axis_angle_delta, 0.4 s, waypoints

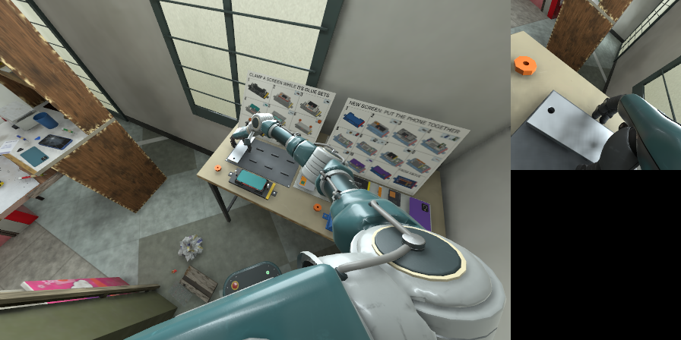R 679 -137 20, 0 -1 -100, 71 71 0, 70, tips 16 4 124, 24 89 126, 6 89 125, -10 40 66, -22 40 60. Base. Head -18 57. Camera 121 -26 692, 51 -17 -84, -32 -95 0

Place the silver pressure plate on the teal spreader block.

position: 0.0 0.0 0.0; gripper: 4.1; thumb: 0.0 1.2 0.0; index: 0.0 -0.8 0.0; middle: 0.0 -0.9 0.0; ring: 0.0 0.0 -0.1; little: 0.0 0.0 0.0
